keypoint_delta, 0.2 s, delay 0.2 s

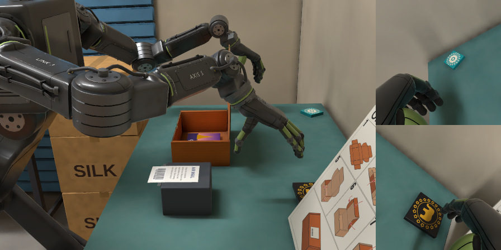R 161 391 786, -1 100 0, 100 1 -8, 96, tips 15 -19 119, 21 113 120, 4 113 121, -13 114 117, -28 110 99. L 203 383 1344, 0 100 -1, -99 0 -17, 47, tips 15 -16 124, 21 -78 126, 4 -77 126, -12 -78 121, -28 -80 109. Base. Camera 1297, -2 38 93, 100 5 0

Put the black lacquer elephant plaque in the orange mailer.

R597500489502500501502498500t500500500i500500499m500501500r500500500l500501499 L500500500501501500501501501t500500500i500501500l500500500 B500500500
